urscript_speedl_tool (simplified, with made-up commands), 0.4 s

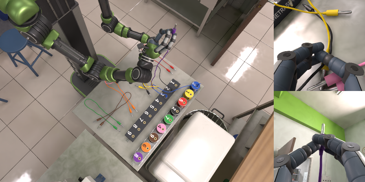R 141 669 489, 55 -81 19, 13 -13 -98, 0, tips 0 -7 143, 12 -3 142, -12 14 147. L 75 1346 623, 8 58 -81, -93 33 14, 0, tips 0 0 142, 12 -1 145, -12 -1 145. Base. Camera 1369, 1 94 33, 100 -1 0

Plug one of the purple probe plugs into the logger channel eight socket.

right: speedl(in_tool([0.049, 0.015, 0.078, -0.03, 0.05, -0.02]), a=5)
right: rq_move(255)
right: set_thumb([0.000, 0.000, 0.000])
right: set_index([0.000, 0.000, 0.000])
right: set_middle([0.000, 0.000, 0.000])
left: speedl(in_tool([0.000, 0.000, 0.000, 0.00, 0.00, 0.00]), a=5)
left: rq_move(255)
left: set_thumb([0.000, 0.000, 0.000])
left: set_index([0.000, 0.000, 0.000])
left: set_middle([0.000, 0.000, 0.000])
set_base([0.000, 0.000, 0.000])
